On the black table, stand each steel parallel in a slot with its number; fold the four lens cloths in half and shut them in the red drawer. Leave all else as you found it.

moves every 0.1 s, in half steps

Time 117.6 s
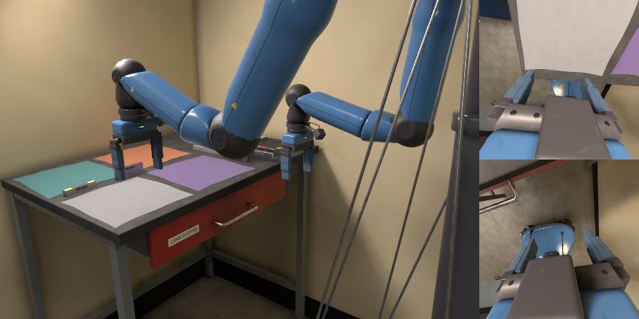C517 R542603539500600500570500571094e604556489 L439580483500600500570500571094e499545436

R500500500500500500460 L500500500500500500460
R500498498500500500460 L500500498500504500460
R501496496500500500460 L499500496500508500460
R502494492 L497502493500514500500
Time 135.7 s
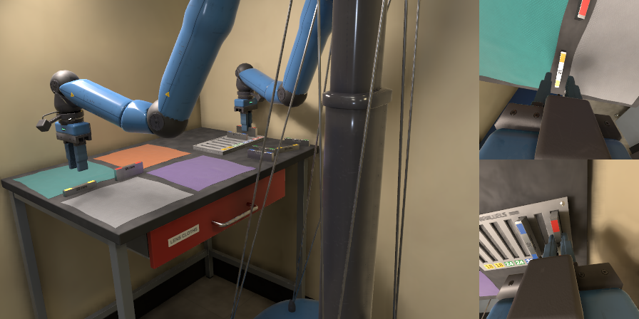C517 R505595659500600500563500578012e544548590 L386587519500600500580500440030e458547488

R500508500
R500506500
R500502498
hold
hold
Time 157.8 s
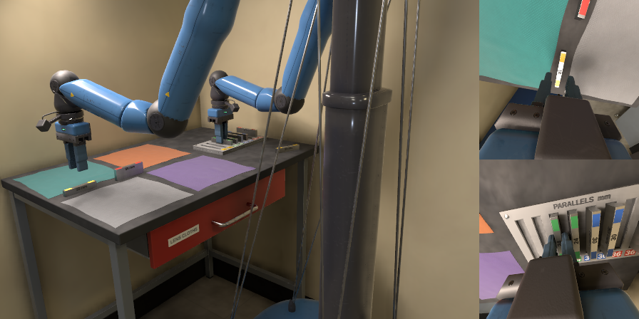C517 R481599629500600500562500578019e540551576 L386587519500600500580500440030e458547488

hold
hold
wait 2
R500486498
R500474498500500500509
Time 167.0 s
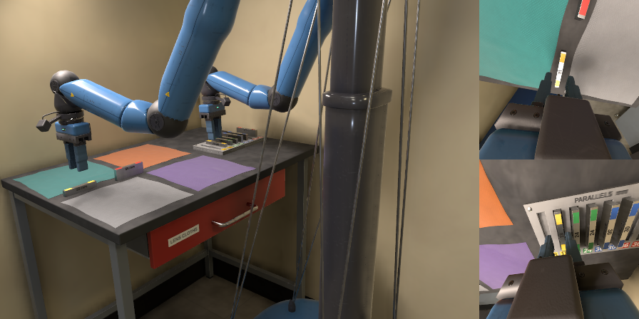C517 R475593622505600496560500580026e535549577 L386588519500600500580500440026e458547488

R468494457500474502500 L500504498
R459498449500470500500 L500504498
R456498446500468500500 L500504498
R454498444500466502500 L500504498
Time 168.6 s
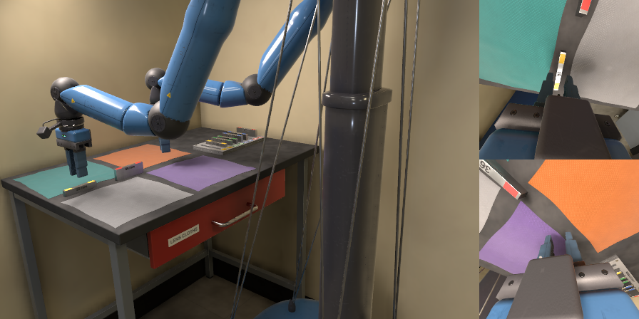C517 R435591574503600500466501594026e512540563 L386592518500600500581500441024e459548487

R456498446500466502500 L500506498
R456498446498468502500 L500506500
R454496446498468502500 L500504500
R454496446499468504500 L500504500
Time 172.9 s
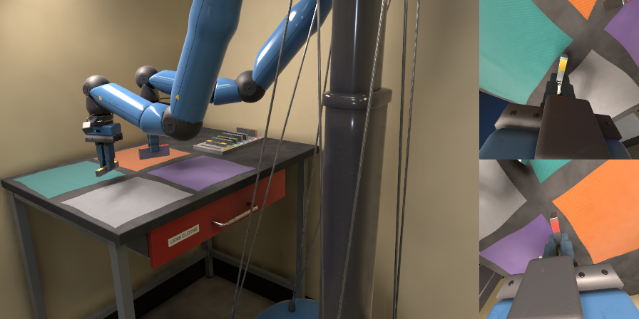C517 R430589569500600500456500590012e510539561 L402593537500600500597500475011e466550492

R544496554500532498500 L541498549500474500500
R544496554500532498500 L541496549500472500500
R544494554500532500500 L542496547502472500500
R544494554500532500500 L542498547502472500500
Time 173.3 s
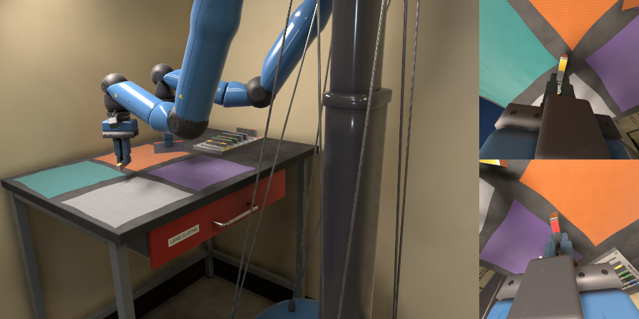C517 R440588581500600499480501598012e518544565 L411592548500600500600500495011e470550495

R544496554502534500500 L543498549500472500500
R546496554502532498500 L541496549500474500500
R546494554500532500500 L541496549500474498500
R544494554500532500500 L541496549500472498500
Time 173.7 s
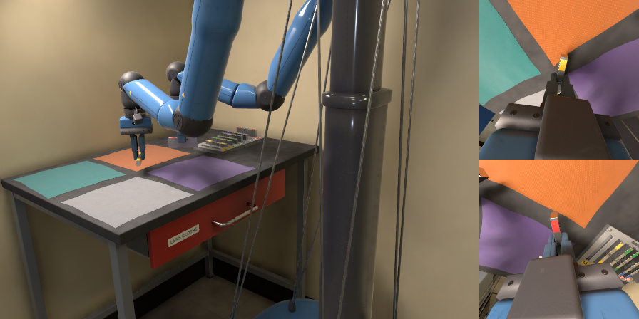C517 R450588593500600500505500600012e525547568 L421592559500600499599500517011e472549499

R545496552500532498500 L541496549500472500500
R543494553500534500500 L542498547502474500500
R544494554500534500500 L542498547502474500500
R547496552500532500500 L541496549500472500500
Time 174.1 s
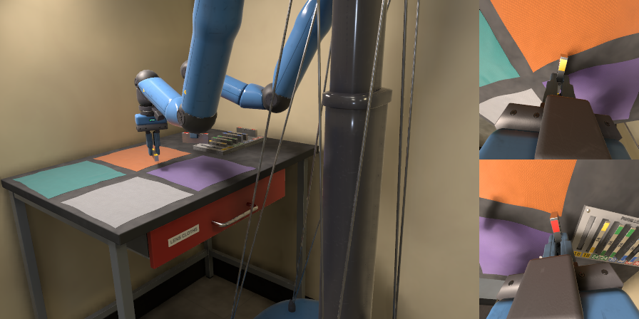C517 R460587605500600500531500595012e530549572 L430592570500600500593500537011e474548504

R544496554500530500500 L541496549500474500500
R546496556500528500500 L545498550500476500500
R550496559502520498500 L550498557500478500500
R553496561502512498500 L555498562502482500500
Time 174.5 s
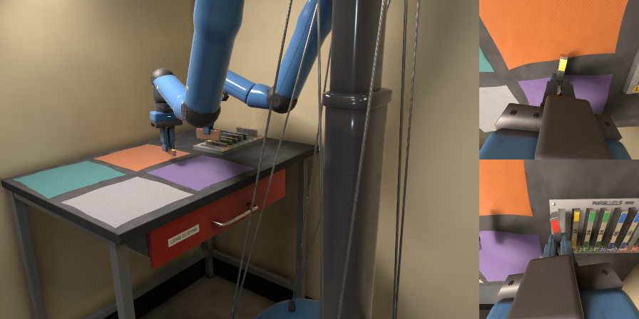C517 R471587618500600500550500587012e535550575 L440592582500600499584501554011e476545511

R555496564500508500500 L557498564502484498500
R555496564500508500500 L557500562500484498500
R555496564500508500500 L559498565500484500500
R555498564500508500500 L559498565502484500500
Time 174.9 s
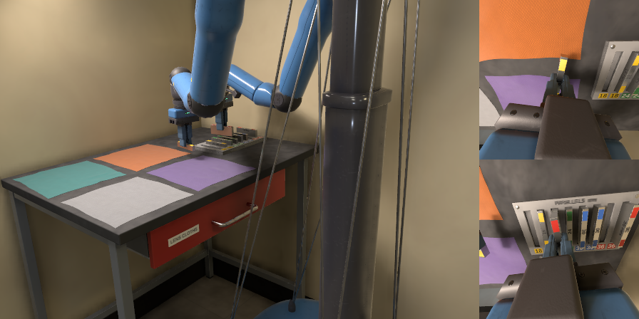C517 R483587633500600500555501583012e539550579 L453592596500600499576501565011e479540521

R555498564500508500500 L557498564502482500500
R555496564502508498500 L555498562500482500500
R551496561502508498500 L554498559500484500500
R544498554500508500500 L549500552502488500500
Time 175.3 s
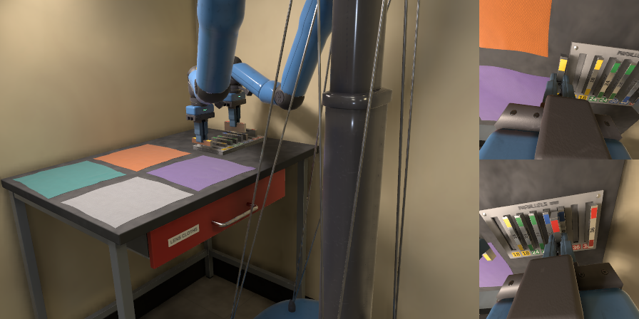C517 R495587647500600500560500580012e541549585 L466593610500600499567501574011e482532533

R535502540 L535502538502490498500
R522506525502504500500 L524504525500492498500
R510512510 L512506511
R504518503 L504506503502500500500
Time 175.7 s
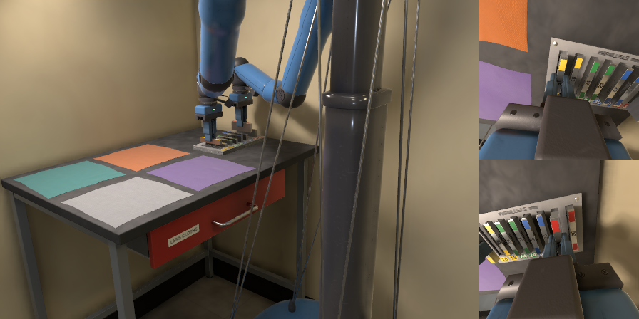C517 R501589653500600500563500578012e543548588 L471594617500600499562500578011e484527539

R500520498 L500508498
R500518498 L500508498
R500510498 L500506500
L500500500
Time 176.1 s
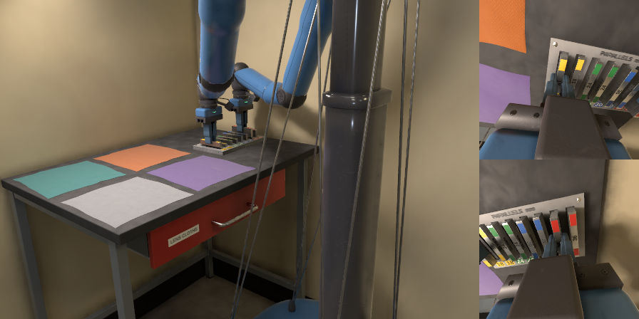C517 R501594653500600500563500578012e543549587 L471596617500600500563500578011e484527538

hold
hold
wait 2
R500496500
R498496500 L500496498
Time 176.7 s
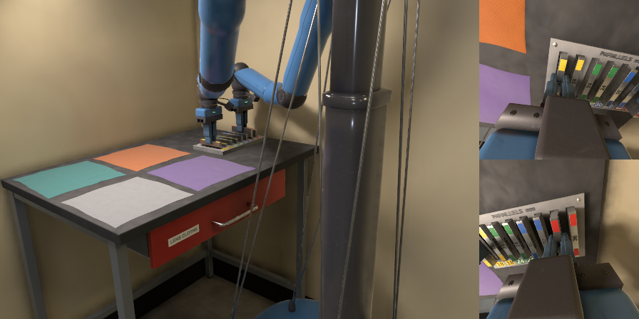C517 R501594653500600500563500578012e543549587 L471596617500600500563500578011e484527538

hold
hold
hold
R502500498 L500502498
R502504498 L500506498
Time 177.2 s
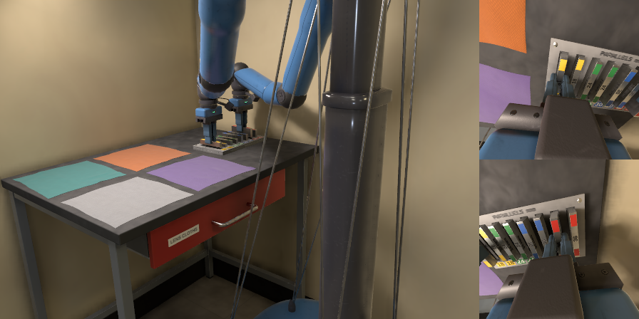C517 R500594653500600500563500578012e543549587 L471596617500600500563500578011e484527538

R502506498 L500508498
R500506498 L500508500
R500508498 L500508500
R500506498 L500506498
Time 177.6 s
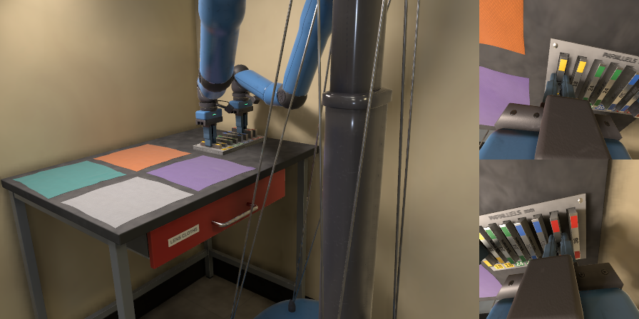C517 R501596653500600500563500578012e544549586 L471599617500600500563500578011e484527539

R500502500 L500502498
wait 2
R500500498500500500510 L500500500500500500510
R500500498500500500506 L500500500500500500507
hold
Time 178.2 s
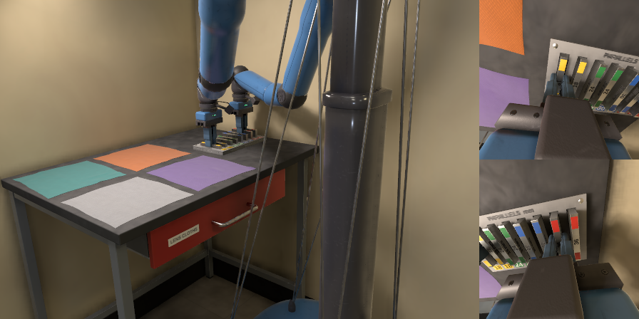C517 R501597653500600500563500578012e543549587 L471599617500600500563500578011e484527539

hold
hold
hold
hold
hold
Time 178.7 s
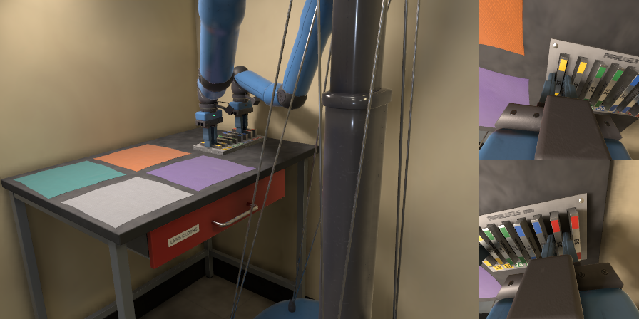C517 R501597653500600500563500578018e544549586 L471599616500600500563500578018e484527539

R500486500 L500484498
R500474500 L500470498
R500466500 L500464498
R500464500 L497462495498502500514
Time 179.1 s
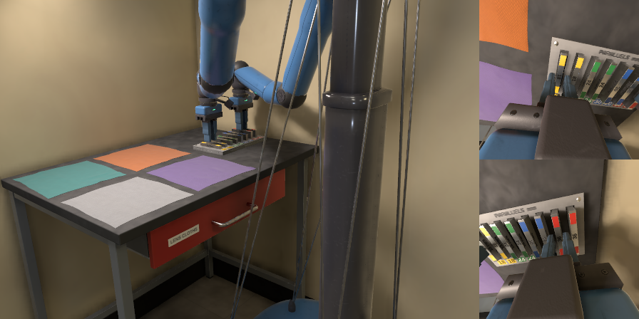C517 R501591653500600500563500578018e543549587 L471593616500600500563500578018e484528537

R500476500 L492472488499508504500
R500490500 L487484483498516508500
L480494476498524512500
R500498500 L476498469497530514500
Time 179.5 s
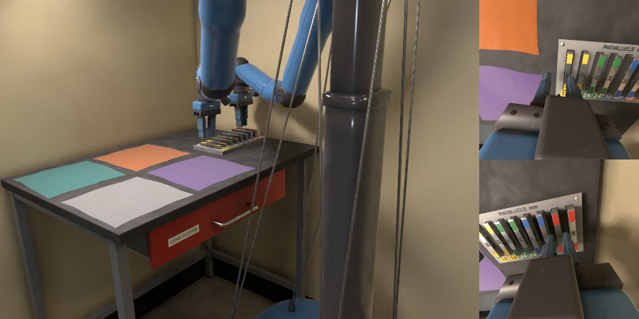C517 R501589653500600500563500578018e543548588 L468590612493600500573505568032e485531534

L474500466497530514500
L474500468499530514500
L474500466499530514500
L474500466497530514500
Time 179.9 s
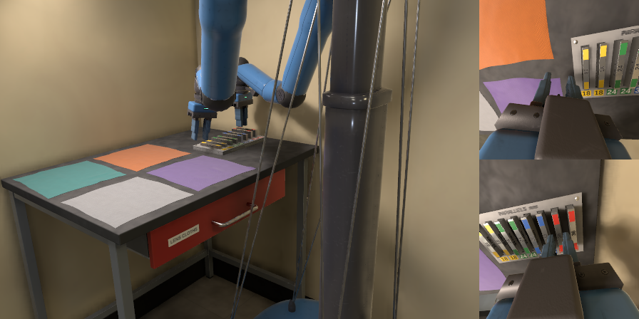C517 R501589653500600500563500578018e543548588 L462590604483599502586514548032e486538526

L474498468497530514500
L474498468499530514500
L474500468499530514500
L474500468497530514500
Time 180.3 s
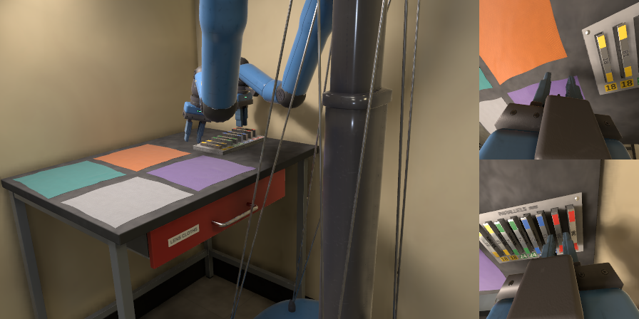C517 R501589653500600500563500578018e543548588 L456589597473596506593524527032e487544517

L474500468497530514500
L476498469497530514500
L476498469499530514500
L476498469499530514500
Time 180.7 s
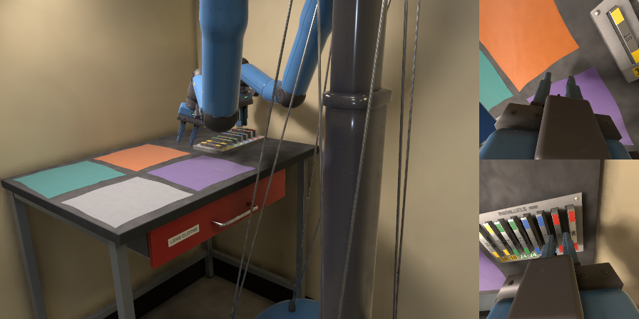C517 R501589653500600500563500578018e543548588 L450589590466593512594534504032e487549508

L476500469497530514500
L475498471499530514500
L475498471499530514500
L476498469497530514500
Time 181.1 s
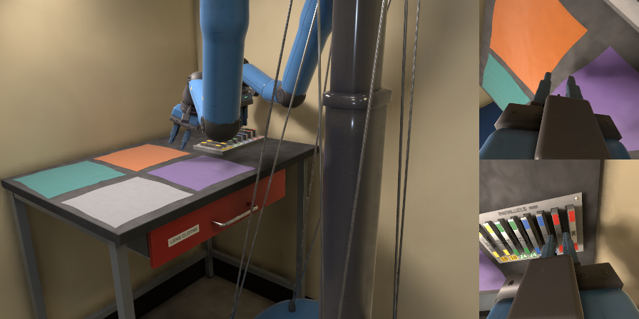C517 R501589653500600500563500578018e543548588 L444589584460589520588544482032e489553498

L475498471497530514500
L475500471499530514500
L476500469500530512500
L478498469500530512500
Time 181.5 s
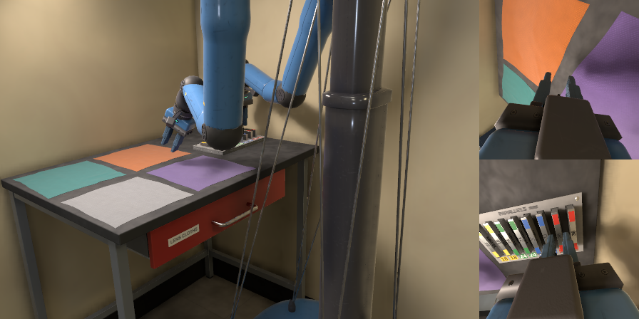C517 R501589653500600500563500578018e543548588 L439589577457586529576552461032e490555487

L479498473499528514500
L482498476500524512500
L485498481498518508500
L490500488499512506500
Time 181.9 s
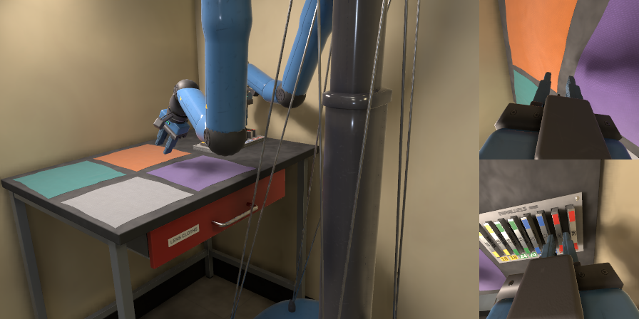C517 R501589653500600500563500578018e543548588 L435588572456582536565557449032e492556480

hold
hold
L500498500
hold
hold
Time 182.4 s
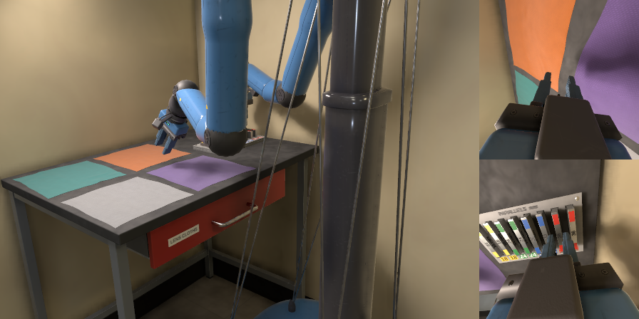C517 R501589653500600500563500578018e543548588 L435588572456582536564557448032e492556479

B495500500
B486500500
B476500501
B467500501
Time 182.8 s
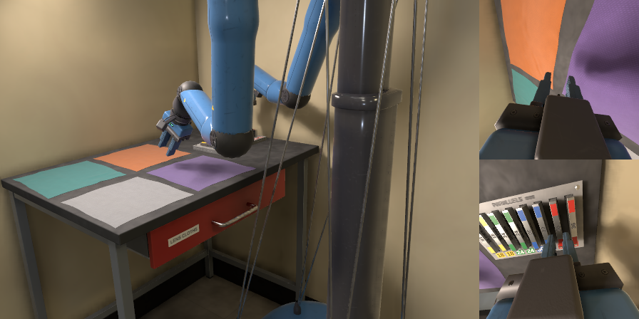C517 R506589649500600500563500578018e547548584 L440589567456582536564557448032e497556475

B459500501
B452500501
B445500502
B440500502
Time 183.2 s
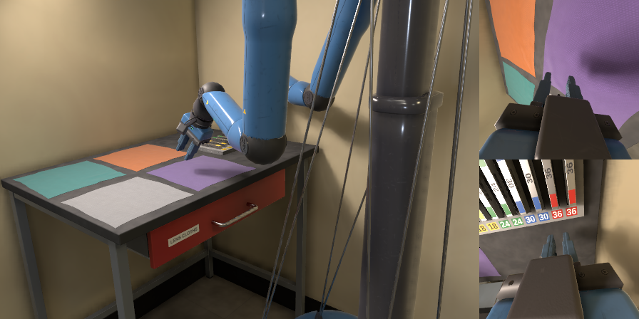C517 R523589634500600500562500578018e563548571 L458589552456582536564557449032e513556461

B437500502
B435500501
B434500501
B434500502
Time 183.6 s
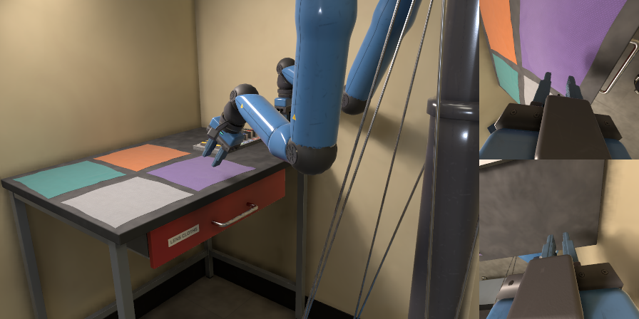C517 R545589615500600500562500578018e585548552 L481588533455582536564557449032e536556443

B437500502
B441500502
B446500501
B451500501
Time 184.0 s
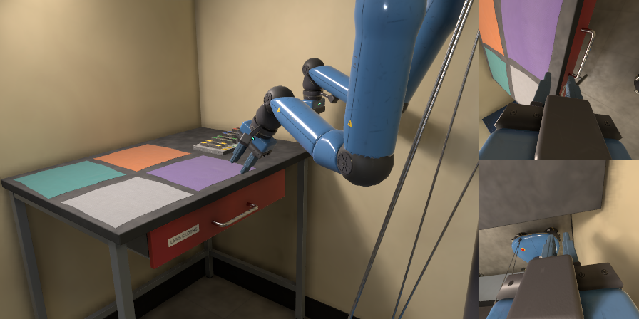C517 R565588598500600500562500579018e606548536 L501588516455582536564557449032e557556426

L498502502 B459499501
B467499501
B476500501
B485501501
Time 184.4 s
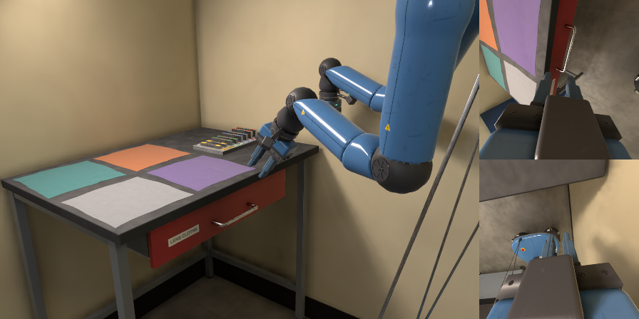C517 R576588590500600500561500579018e618548526 L511588507455582535564558450032e570556416

hold
hold
hold
hold
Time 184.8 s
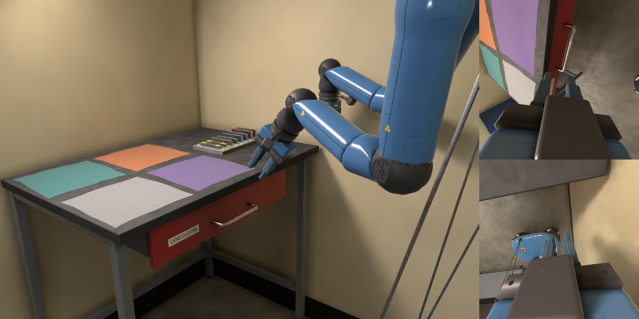C517 R575589590500600500561500579018e619548525 L511589507455582535565557449032e570556415

hold
hold
hold
hold
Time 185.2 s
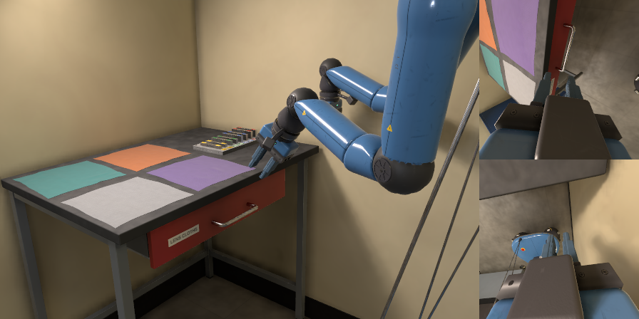C517 R575588590500600500561500579018e619548525 L511588507455582535565557449032e570556415

hold
L497512506
L494526509
L491542513
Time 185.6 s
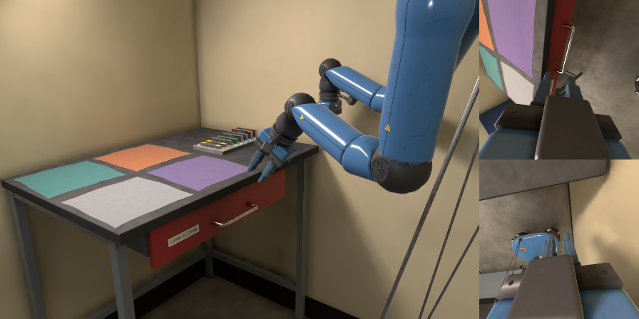C517 R575589590500600500561500579018e619548525 L510593509455582535565557449032e570556416

L488556518
L486566522500502500500
L483572523
L483570523
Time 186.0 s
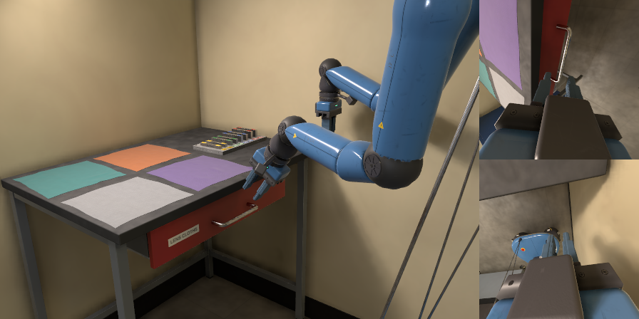C517 R575589590500600500561500579018e619548525 L507608514455582535564557449032e568556420

L486564522
L486550518
L487538514
L487532512
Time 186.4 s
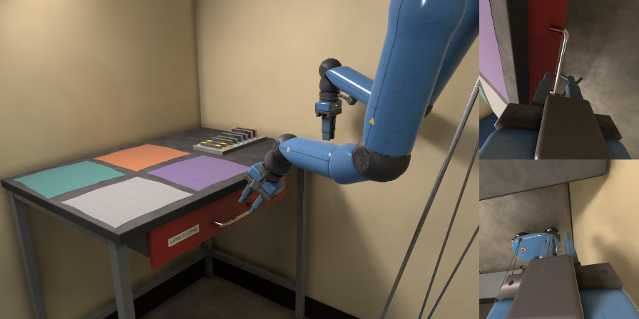C517 R575589590500600500561500579018e619548525 L504619518455582535564557449032e565555426

L488528510
L488526510
L487524512
L487524512
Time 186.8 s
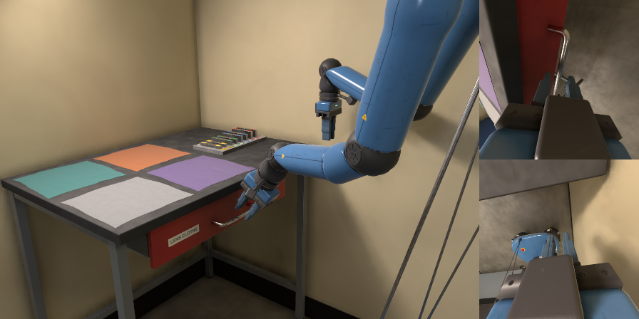C517 R575589590500600500561500579018e619548525 L501625520455582535564557449032e562553431

L487524512
L488522510
L488518508
L495510503
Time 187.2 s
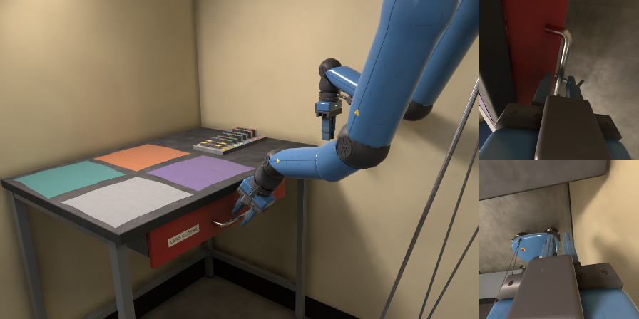C517 R575589590500600500561500579018e619548525 L498630522455582535564557449032e559551436

L500502500
hold
hold
L500500500500502500468
hold
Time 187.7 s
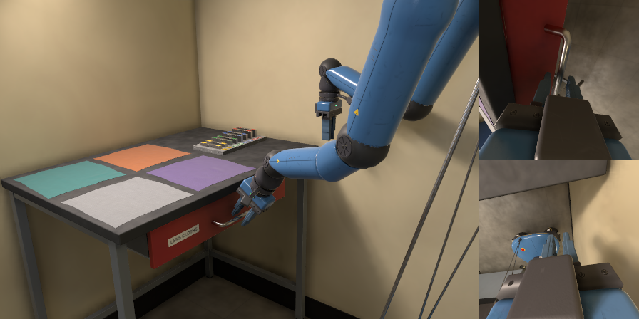C517 R575589590500600500561500579018e619548525 L498630522455582536564557448032e559551436

L500498500500500500500
L500498500
hold
hold
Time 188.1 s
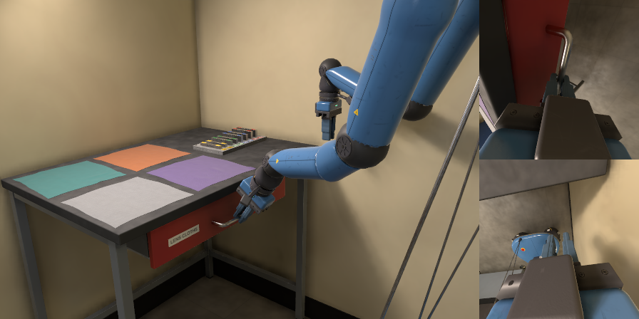C517 R575589590500600500561500579018e619548525 L498630522455582536564557449012e559551436

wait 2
L507502493
L515502487
L520502483
L520502483
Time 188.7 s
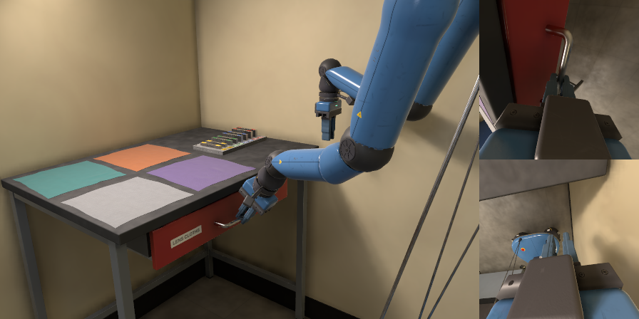C517 R575589590500600500561500579018e619548525 L500630521455582536564557449012e561552433

L524502480
L529502477
L534502474
L534502472
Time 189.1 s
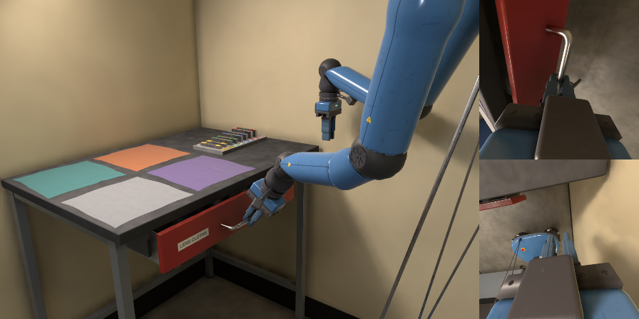C517 R575589590500600500561500579018e619548525 L506630516455582536564558449012e565554427

L536502470
L536502470
L536502472
L534502472
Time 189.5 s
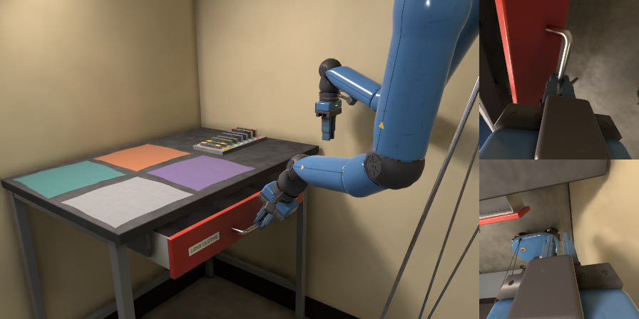C517 R575589590500600500561500579018e619548525 L513630510455582536564558449012e569556419

L536502470
L536502470
L536502472
L536502472
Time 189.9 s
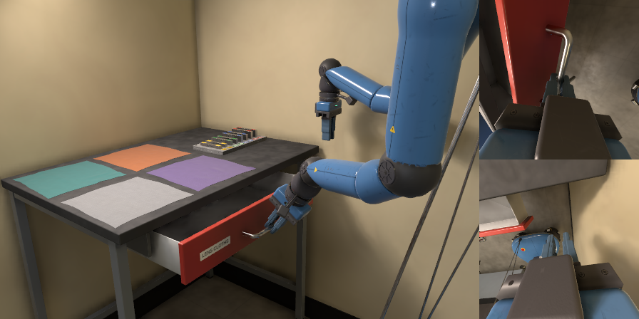C517 R575589590500600500561500579018e619548525 L521630504455582536564558449012e573557411

L536502470
L536502470
L536502472
L536502472
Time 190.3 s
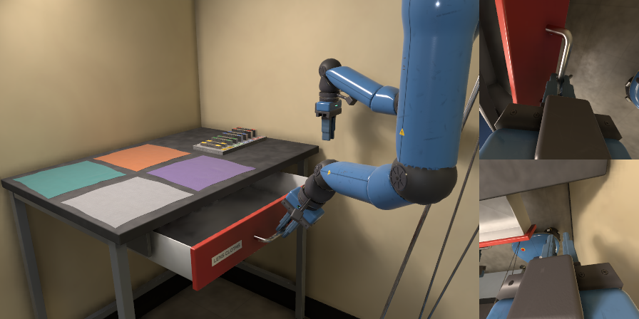C517 R575589590500600500561500579018e619548525 L528630498455582536564558449012e575557404

L536502470
L536502470
L536502472
L536502472
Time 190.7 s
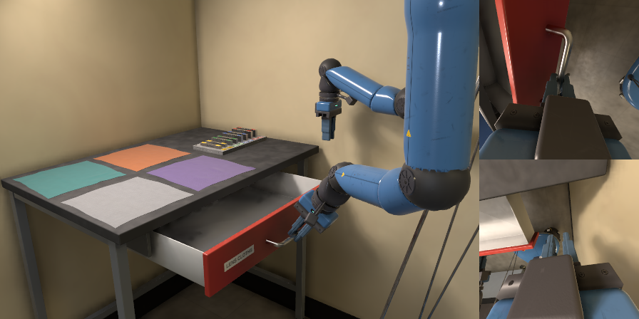C517 R575589590500600500561500579018e619548525 L535630492455582536564558449012e576556396

L531502476
L526502481
L516502489
hold
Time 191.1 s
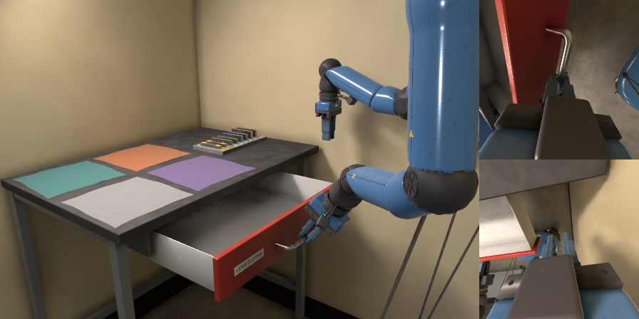C517 R575589590500600500561500579018e619548525 L540630488455582536564558449012e575555392

hold
hold
L509502494
L517502487
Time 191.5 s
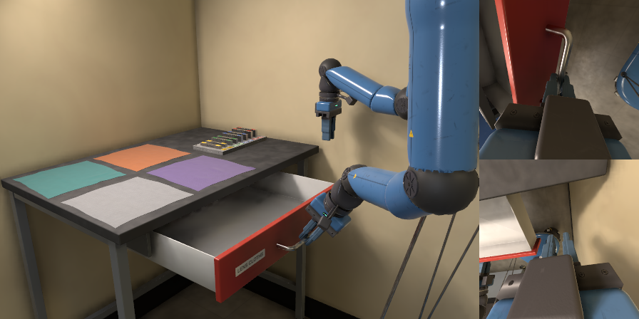C517 R575589590500600500561500579018e619548525 L541630487455582536564558449012e575555391

L522502484
L522502484
L522502484
L522502484
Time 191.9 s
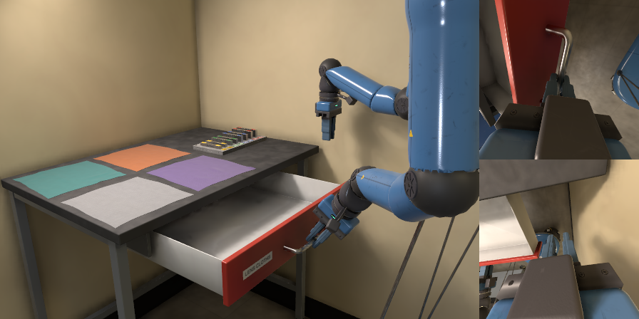C517 R575589590500600500561500579018e619548525 L546630484455582536564558449012e574554388

L521502486
L521502486
L521502486
L519502487
